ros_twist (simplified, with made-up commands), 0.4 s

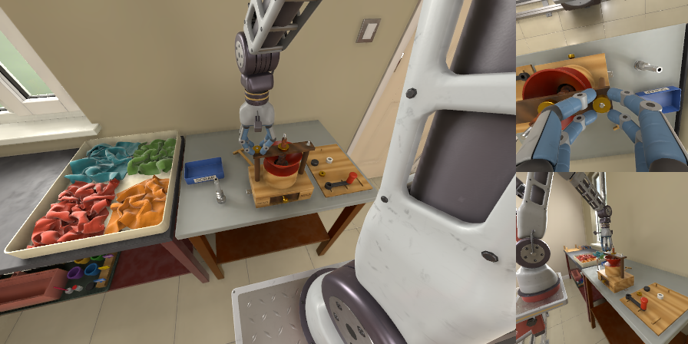R 730 87 231, 0 0 -100, 15 99 0, 15, tips 18 -16 147, 18 16 146, -18 16 147, -18 -16 147. Camera 304 174 583, 67 -14 -73, -21 -98 0

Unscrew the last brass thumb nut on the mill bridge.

twist: {linear: {x: 0.000, y: 0.000, z: 0.000}, angular: {x: 0.00, y: 0.00, z: -2.09}}
gripper: {position: 0.016}
thumb: {thumb_x: 0.000, thumb_y: 0.000, thumb_z: 0.000}
index: {index_x: 0.000, index_y: 0.000, index_z: 0.000}
middle: {middle_x: 0.000, middle_y: 0.000, middle_z: 0.000}
ring: {ring_x: 0.000, ring_y: 0.000, ring_z: 0.000}
